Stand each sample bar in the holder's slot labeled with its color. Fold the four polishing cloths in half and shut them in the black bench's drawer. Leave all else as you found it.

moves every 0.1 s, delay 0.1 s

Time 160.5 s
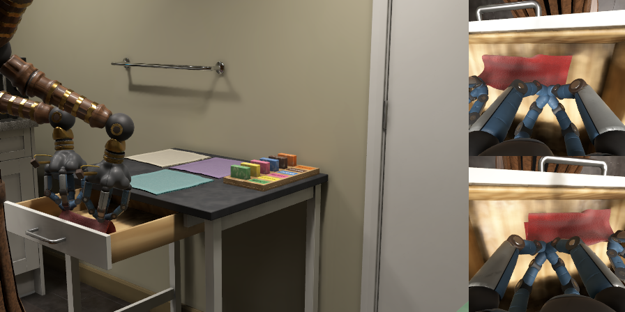C512 R400640699477597505495494600002t500487673i508498671m500508671r488503673e329516693 L368640727508597477401506492000t500513673i510503671m500494669r488498674e266540762

R508511508502500498500i475502480r531497476 L508510508502500499500
R508511508502500498500 L508510508502499498500
R508510507503500498500 L508510508502500498500
R508509508 L508510508502500498500
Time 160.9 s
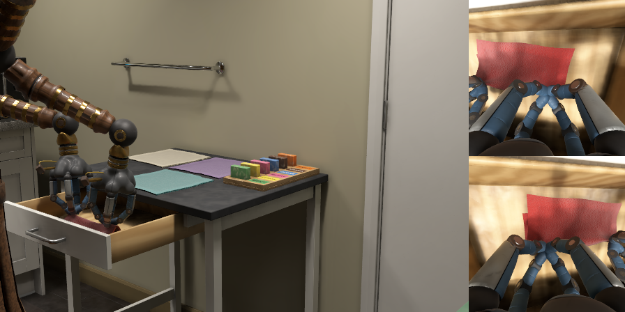C512 R404644703479598507495492600002t500487673i508498671m500508671r488503673e332519693 L372644731510597480401509491000t500513673i510503671m500494669r488497674e268541760

R508509508502500498500e508504503 L508510508503500498500
R507508508503500498500 L508508508503500498500
R506507507503500498500 L506506507502500498500
R506505505502500498500 L505505505502500498500
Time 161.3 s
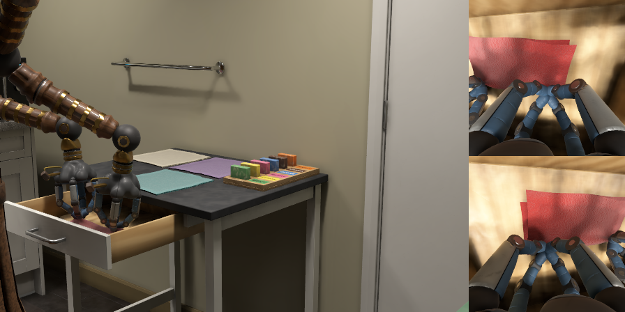C512 R407649707481598510495488599002t500487673i508498671m500508671r488503673e335521693 L375649735513598483401512492000t500513673i510503671m500494669r488497674e271543760

R505504504502500498500 L505504504502500498500
R504503504 L504503503502500499500
R503502503502500499500 L503502503502500499500
hold
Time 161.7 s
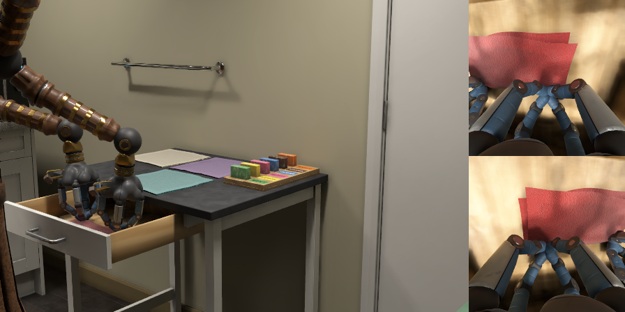C512 R410651710483598513494486599002t500487673i508498671m500508671r487503673e336522693 L378651737515598486401514493000t500513673i510503671m500494669r488497674e272543759

hold
hold
R500499499 L500498499
R501497499t500514491i482502487m500481486r524497483 L500496499t500487491i481497486m500515488r524503482
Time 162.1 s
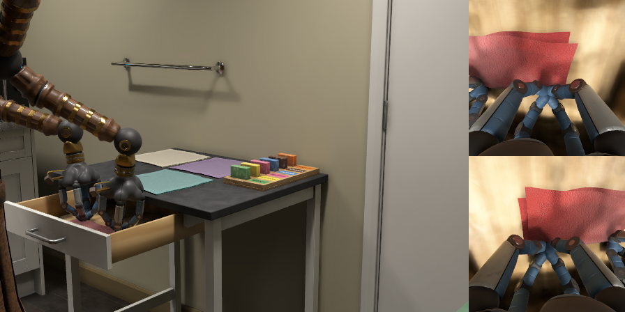C512 R410651710484598514494485599002t500487673i508498671m500508671r487503673e336522692 L378651738516598486401515493000t500512673i510503671m500494669r488497674e272543759

R501496499t500499499i502502499m500501499r504497496 L500496499t500502500i500497499m500496501r504503496
R500496499t500485505i519502507m500518507r486497505 L500496499t500515505i517497506m500479508r486503504
R499497499t500483505i522502507m500521507r481497505 L500497499t500518506i520498507m500476509r482503505
Rt500485505i518501507r481499506 L500497499t500515505r482501505
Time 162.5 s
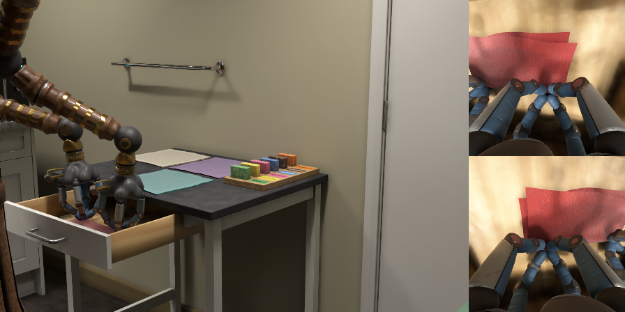C512 R410649710484598514494485599020t500478676i518499674m500518675r481500675e336522692 L378650738516598486401515493019t500522676i519500674m500483674r481500675e271543760

R500499498t500494502r491500503 Lt500507502i508500503r491500502
Rt500497501i503500501r498500501 Lr497500501
hold
hold
Lr501500500
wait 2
R500495499t500499500 L500495499
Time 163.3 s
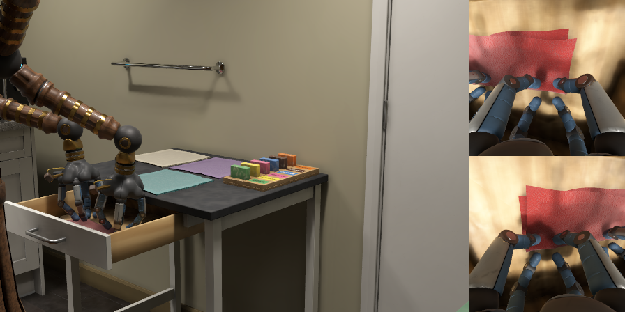C512 R410649710484598514494485599042t500469679i531500679m500530679r469500679e336522692 L378649738516598486401515493042t500531679i530500679m500470678r469500679e271543760

R500491499 L500491498
R499486499t500501500 L500486498
R499482499t500501500 L500481498t500499500e495497501
R500477498 L500476499
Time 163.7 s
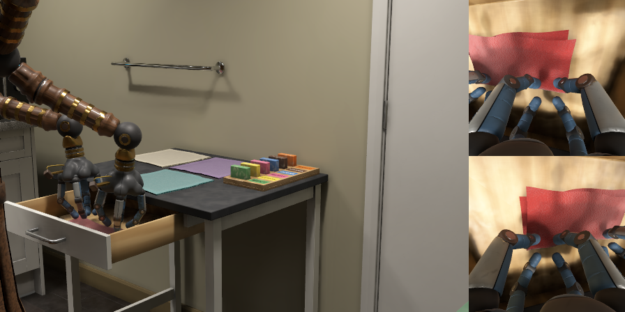C512 R410646710484598514494485599042t500468679i531500679m500530679r469500679e334520693 L378646738516598487401515493043t500532679i530500679m500470678r469500679e270542761

R499474498t500497500i503500500m500503500r498500499 L499473499t500502500i503500500m500497501r497500500
R499471499t500492500i509500500m500509500r492500499 L499470498t500508500i509500500m500491501r491500500
R500468498t500487500i514500500m500514500r487500500e491484508 L499467497t500513500i514500500m500486500r486500500
R500466498t500484500i517500500m500517500r483500500 L500465498t500516500i517500500m500483500r483500500
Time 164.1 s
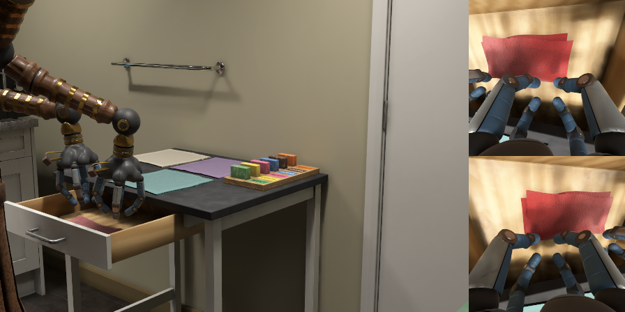C512 R410634710484598514494485599048t500465679i534500679m500533678r467500678e330515694 L378634738516598487401515493048t500534679i533500679m500466679r466500679e267540763

R501467499t500483500i518500500m500518500r482500500 L501466499t500517500i518500500m500482500r482500500e497497503
R503471502t500485500i516500500m500517500r483500500 L506470502t500515500i516500500m500484500r484500500
R508475506 L512475506
R515480512 L520480510
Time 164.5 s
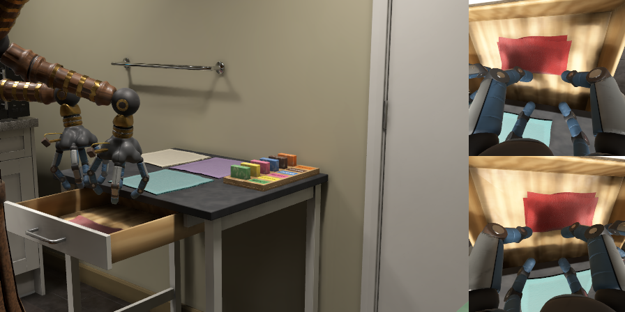C512 R410620710484598514494485599090t500445679i555500679m500554679r446500679e326509697 L378620738516598487401515493090t500555679i554500679m500446679r446500679e266538765

R520483517m500502500r498500500 L525484515
R523485519 L526486517
R523487520e519498517 L527488517
R522490520500500500500 L527491516
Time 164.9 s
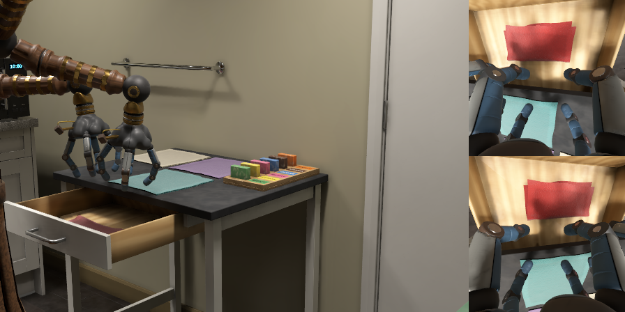C512 R418612717484598514494485599100t500440679i560500679m500560679r440500679e331508702 L388612745515598486401514493099t500559679i559500679m500441679r441500679e274540766

R523493520 L528494517e526507498
R524497521 L528497517
R525499521 L528500517
R525500521 L529501517
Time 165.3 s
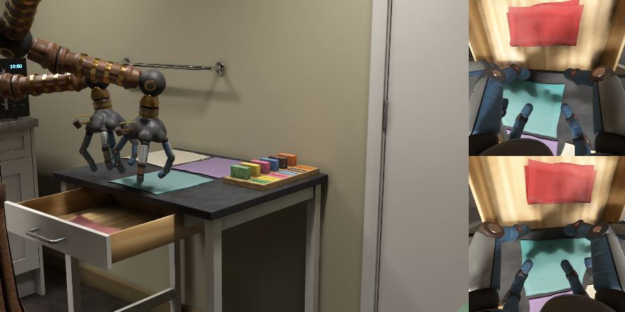C512 R428610727484598513494486599100t500440679i560500679m500560679r440500679e341509708 L400610753515598486401514493099t500559679i559500679m500441679r440500679e286543766

R525501521e526502513 L529501518
R525501521e527500514 L529500518
R525500520 L529500518
R522501519 L526501517
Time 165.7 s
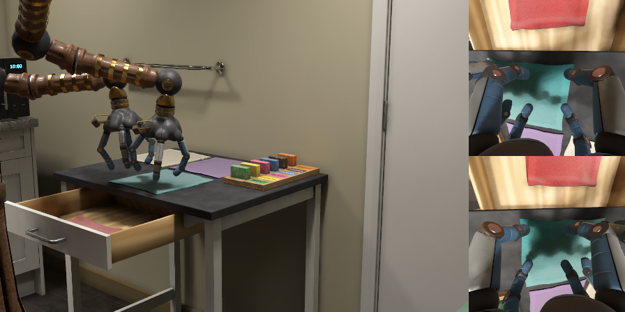C512 R439610737484598513494486599100t500440679i560500679m500560679r440500679e352510714 L413610761515598486401514493099t500559679i559500679m500441679r440500679e299542769

R519502517 L523502515
R516503514 L518502513
R513503511 L514503511
R510503509e514499505 L510503509
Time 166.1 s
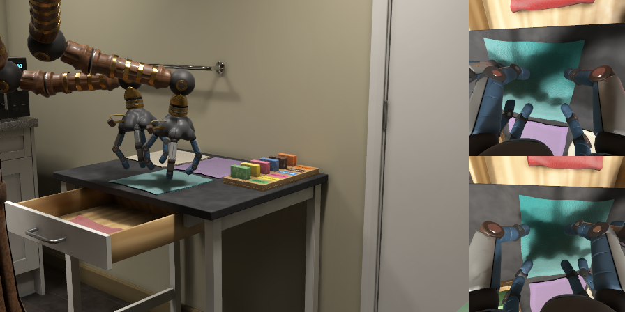C512 R448611745484598513494486599100t500440679i560500679m500560679r440500679e361511717 L423611768515598486401514493099t500559679i559500679m500441679r440500679e309539773

R507502506 L507502506
R503501503 L504500503
L501500500
hold
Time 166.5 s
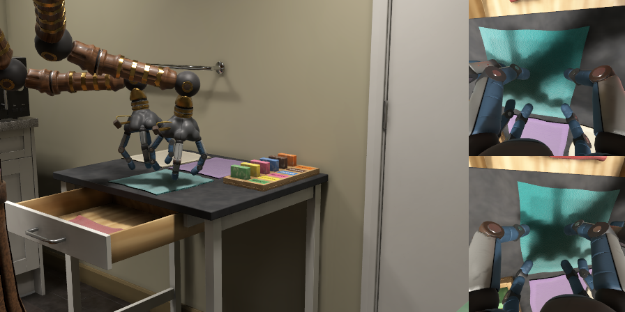C512 R451613748484598513494486599100t500440679i560500679m500560679r440500679e365511718 L427612771515598486401515493099t500559679i559500679m500441679r440500679e312538774

hold
R500502499 L500502499
R499506500 L500506499
R499509500 L500508499
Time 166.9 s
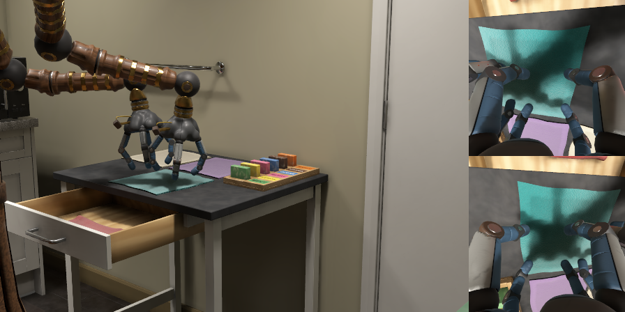C512 R451613748484598514494485599100t500440679i560500679m500560679r440500679e365511718 L427613771516598486401515493099t500559679i559500679m500441679r440500679e312538774

R499509500 L500509499
R499509499 L500510499e504499501
R498510500 L500510499e504499502
R498509500 L500508500
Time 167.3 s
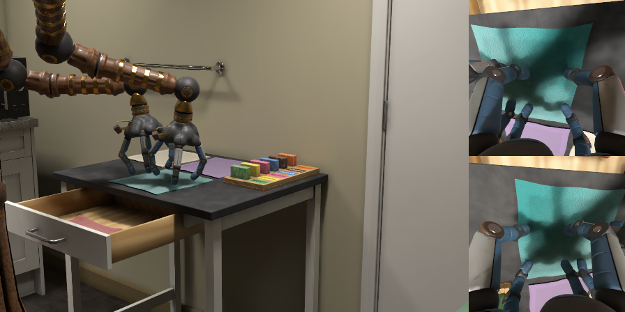C512 R451617749484598514494485599100t500440679i560500679m500560679r440500679e366513717 L427617771516598486401515493099t500559679i559500679m500441679r440500679e312538773

R499507499 L500506499
hold
L500500499
hold
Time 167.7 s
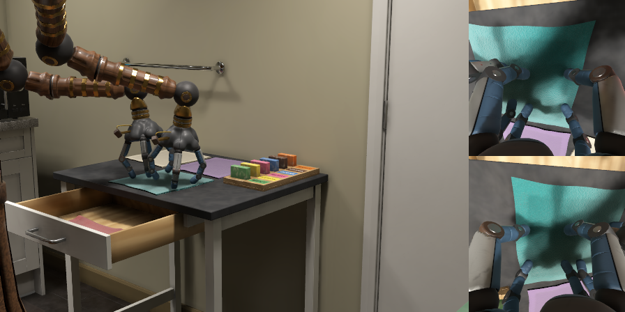C512 R450620749484598514494485599099t500441679i560500679m500560679r440500679e366514716 L427620772516598487401515493099t500559679i559500679m500441679r441500679e313539773

hold
Rt500499500
R500501499 L500500499
L500501499t500501499
R500501499r500500501 Lr499499500
L501501498
hold
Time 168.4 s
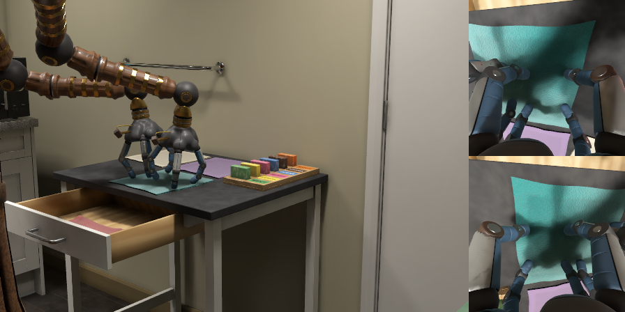C512 R450620749485598513494486599100t500441679i560500679m500560679r440500679e366514716 L427620772516598487401515493099t500560678i559500679m500441679r441500679e313539773

R500502499 L500501499t500501501
Rt500499500 L500502499
hold
R500501499
Lr498500501
Rt500498500
Rt500501500i498500500m500498500r501500500 Lt500499501i498500500m500502500r501500501
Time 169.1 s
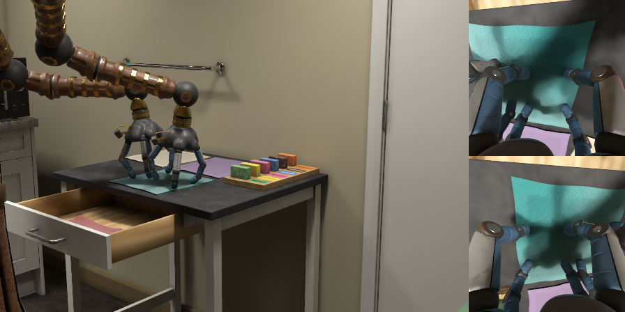C512 R450620749485598513494486599100t500440679i560500679m500560679r441500679e366514716 L427621772515598487401514492099t500560679i559500679m500441679r441500679e313539773

R500502498t500505500i492500499m500492499r509500499 Lt500495499i491500498m500509498r508500499
Rt500512498i482500496m500482497r519500496 L499502499t500488497i482500496m500518496r518500496
R501501498t500521495i472500492m500472492r531500491 Lt500479495i472500492m500528492r529500492
R501501498t500523493i471500490m500472490r531500489 L499501500t500478494i473500491m500527491r529500490
R501500498t500514496i484500495m500484495r516500495 L499501500t500486497i484500496m500516496r517500496
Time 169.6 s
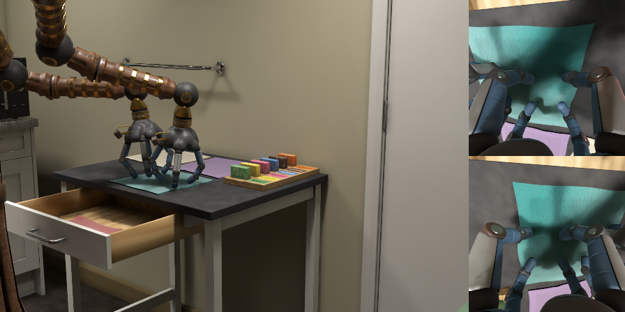C512 R451621749485598513494486599070t500452676i542500675m500542675r458500675e367515716 L427621772515598487401514493070t500548676i542500675m500458675r457500675e313539773

R501500498t500487505i519500507m500519507r479500508 Lt500512505i520500507m500480507r481500507
Ri525500509 L499500499
R501500497t500490504i517500506m500516506r483500506 L498500500t500509504i516500506m500484506r485500506
Rt500495502i506500502m500506502r493500502 Lt500509503i505500502m500495502r492500503
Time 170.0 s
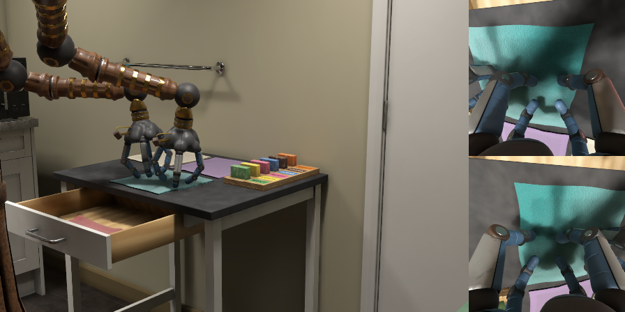C512 R451621748484598514494485599070t500454677i544500677m500544677r457500677e367515716 L427621772516598486401515493067t500543677i544500677m500456677r457500677e312539772

R502502497t500498502i499500501m500499501r497500502 L498502500t500505502i499500500m500501500r496501501
R502503497t500501501i494500499m500494499r504499500 L498503501t500506502i499500500m500501500r496501501
Rt500507498i485500496m500485496r512499497 L497503501t500504502i497500500m500503500r498501501
R502503497t500513496i477500492m500477492r521498493 L497503501t500499500i493500498m500507498r504501499
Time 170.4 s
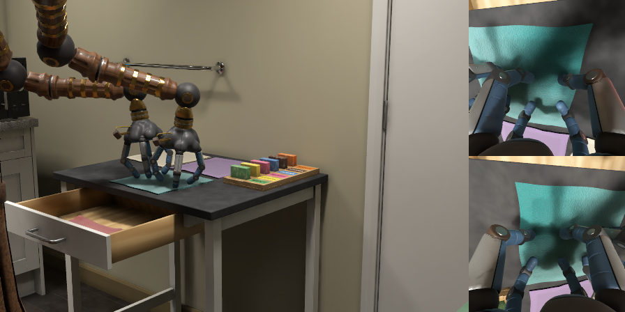C512 R451621748484598514494485599072t500455678i547500679m500547679r456502678e368515716 L426621772516598486401515493072t500543677i548500679m500452679r455499678e312539772

R502502498t500514495i479500492m500479492r521498492 L497503501t500493498i485500495m500515495r513502496
R501501499t500510497i488500496m500488496r513499495 L497503502t500486495i476500490m500525490r524502491
R501501498t500491505i514500507m500514507r485500507 L498502501500500500500t500483494i475500489m500525489r526502489
Ri518500508m500518508 L499501500t500486495i481500492m500518492r519501492
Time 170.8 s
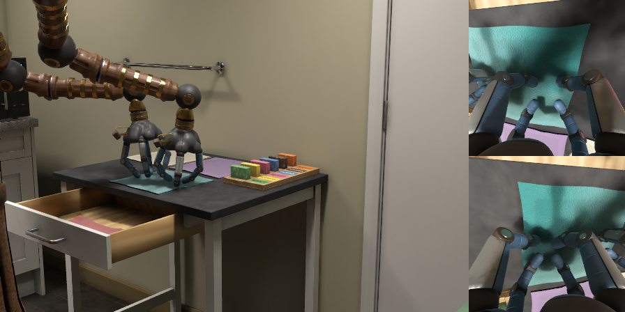C512 R452622747484598513494485599034t500470673i524500671m500524671r477500670e368516716 L425622773515598487401515492048t500535675i533500674m500467674r468499674e312539772

R500499498t500488505r484500506 L500498498t500493498i491500498m500508498r509500498
Rt500487505r489500504 L500498498t500496500i496500501m500504501r504500501
Rt500488504r490500503 Lt500496500i497500501m500503501r503500501
Rt500488504r489500503 Lt500499501i500500501m500501501r500500501
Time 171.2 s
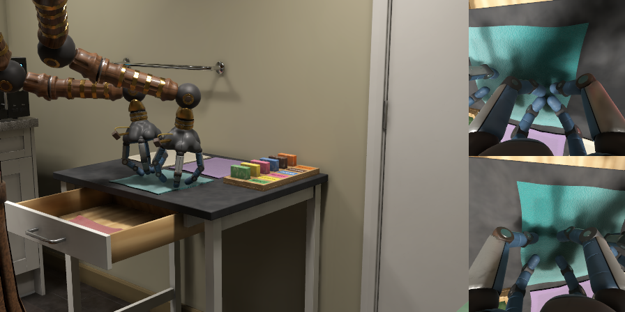C512 R452622748484598514494485599058t500463677i541500678m500541678r464500677e368515716 L425622773516598486401515492018t500521671i516500668m500484668r485500668e311539772

Rr489500503 Lt500503501m500499501r498500501
Rt500488503r488500503 Lt500518508i523500511m500477511r476500511
Rt500487503 Lt500521507i527500510m500473510r472500510
Rr489500503 Lt500516505i522500507r478500507
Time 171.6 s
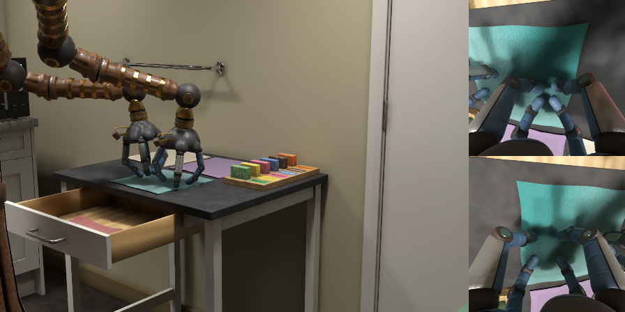C512 R452622748484598514494485599061t500461678i542500679m500542679r461500678e368515716 L425622773516598486401515492037t500530676i526500675m500474675r474500675e311539772

Rt500488504r489500503 Lt500512503m500490502r488500503
R501503497r489500503 Lt500510503r490500503
Rr490500503 Lt500508503m500500501r493500502
Rt500499500i496500499m500496499r501500500 Lt500500502i496500500m500504500r500500502
R501503496t500506498i490500496m500490496r509500497 L499502499t500499502m500505500r501500502
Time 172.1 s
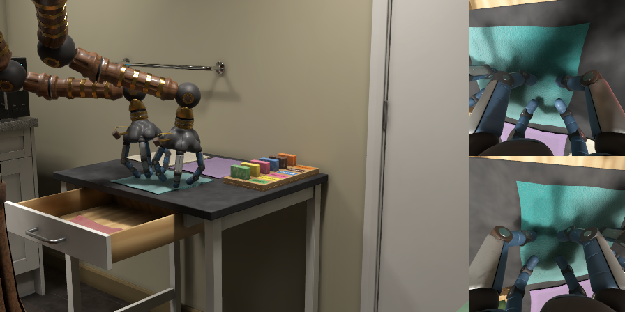C512 R452621748484598514494485599063t500459679i542500679m500542679r459500678e368515716 L426622773516598486401515493059t500538677i542500679m500459679r463500677e312539772

Rt500510496i484500494m500484494r515500494 Lt500499502
Ri488500496m500488496r513499496 L500503499t500498499i494500498m500507497r505500498
Rt500505499i495500499m500495499r506499499 Lt500489496i483500494m500518493r517501493
Rt500491504i513500505m500513505r488500505 L500502499t500484493i476500489m500525489r525501489
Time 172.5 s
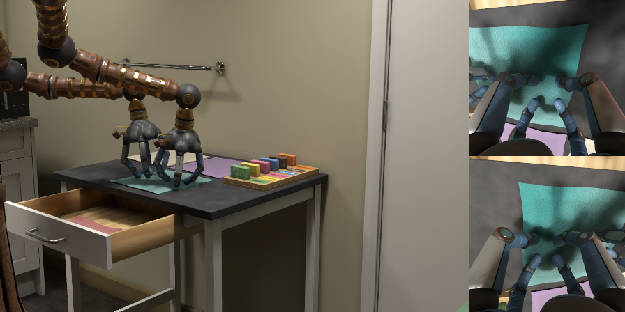C512 R452622747484598513494486599041t500467675i528500674m500528674r471500674e368516715 L425622773515598487401514492051t500535678i537500678m500464678r464499678e312539773

R500500499t500488505 Lt500488495i483500492m500517492r518501492
Rt500487505r488500504 L500499499500500500500t500494498i492500497m500507497r508500497
Rt500488504r490500503 Lt500498500i498500501m500501501r502500501
Rt500488504r491500503 Lt500498500m500501501
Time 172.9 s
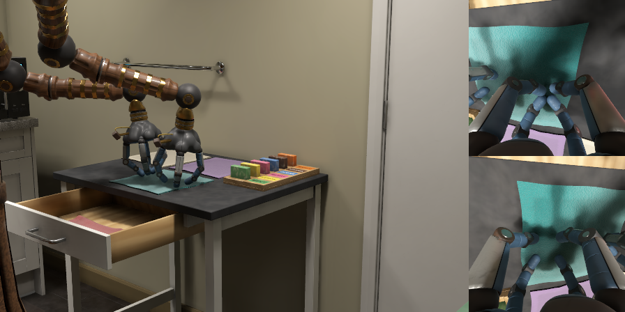C512 R452622748484598514494485599055t500464677i539500678m500539678r465500677e368515716 L425622773515598486401514492015t500521672i515500669m500486669r486500669e312539772

Rt500488504r491500503 L500499498t500497500i498500500m500502500r502500500
Rt500488504r490500503 Lt500502500i501500500m500498500r497500500
Rt500487504r490500503 Lt500516507i520500509m500479509r479500509
Rr490500503 Lt500517507i521500509m500478509r478500509
Rt500486503r490500503 Lr483500506
